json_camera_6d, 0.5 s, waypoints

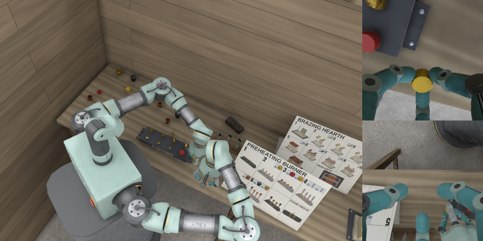R 108 247 1220, -10 58 81, -58 -70 42, 41, tips 0 -29 147, 25 14 147, -25 14 147. L 75 195 1467, -9 58 81, 90 -30 31, 20, tips 0 17 146, 16 -9 146, -16 -9 146. Base. Camera 2232, 10 -58 -81
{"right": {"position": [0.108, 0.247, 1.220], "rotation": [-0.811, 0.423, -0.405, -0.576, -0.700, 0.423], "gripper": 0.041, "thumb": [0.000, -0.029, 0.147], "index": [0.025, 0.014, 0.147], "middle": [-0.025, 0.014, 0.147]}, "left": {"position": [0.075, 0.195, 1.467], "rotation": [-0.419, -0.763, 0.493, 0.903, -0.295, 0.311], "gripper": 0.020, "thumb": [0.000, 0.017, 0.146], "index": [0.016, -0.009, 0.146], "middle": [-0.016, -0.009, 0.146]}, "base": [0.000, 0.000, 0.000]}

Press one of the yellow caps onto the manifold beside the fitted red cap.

{"right": {"position": [0.108, 0.247, 1.220], "rotation": [-0.811, 0.423, -0.405, -0.576, -0.699, 0.424], "gripper": 0.041, "thumb": [0.000, -0.029, 0.147], "index": [0.025, 0.015, 0.147], "middle": [-0.025, 0.015, 0.147]}, "left": {"position": [-0.033, 0.127, 1.483], "rotation": [-0.409, -0.764, 0.499, 0.907, -0.282, 0.313], "gripper": 0.005, "thumb": [0.000, 0.003, 0.139], "index": [-0.003, 0.001, 0.135], "middle": [0.003, 0.003, 0.135]}, "base": [0.000, 0.000, 0.000]}
